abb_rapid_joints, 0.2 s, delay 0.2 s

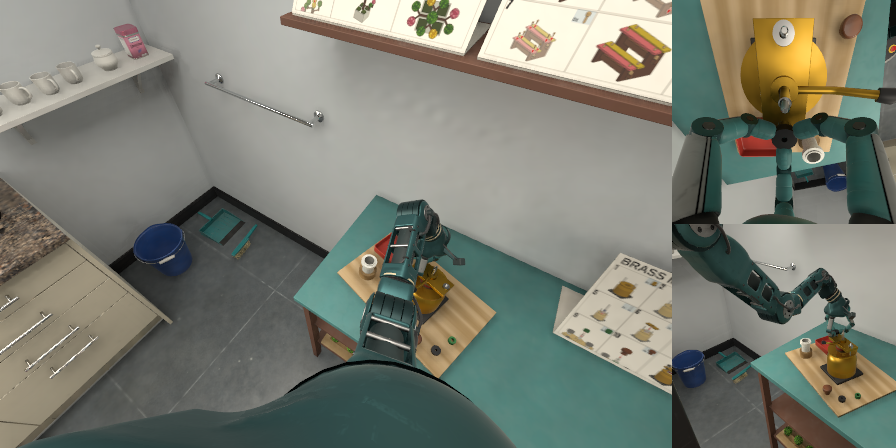R joints -1 35 62 -35 -78 -118, 604 -48 172, -1 0 -100, -51 86 1, 22, tips 0 -19 135, 17 10 135, -17 10 135. Torso joints 829. Base. Camera 101 26 918, 58 22 -78, 35 -93 0
MoveAbsJ [-1.4,35.2,61.9,-34.9,-78.1,-117.6], vmax, fine, tool0;
g_MoveTo 22.3;
Set_thumb [0.0,-19.1,135.1];
Set_index [17.3,10.0,135.2];
Set_middle [-16.6,9.6,134.7];
Set_torso [829.4];
Set_base [0.0,0.0,0.0];

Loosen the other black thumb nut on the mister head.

MoveAbsJ [2.3,29.1,73.1,-15.9,-65.4,-155.4], vmax, fine, tool0;
g_MoveTo 23.4;
Set_thumb [0.0,-20.2,134.8];
Set_index [18.4,10.1,135.5];
Set_middle [-17.3,9.7,134.5];
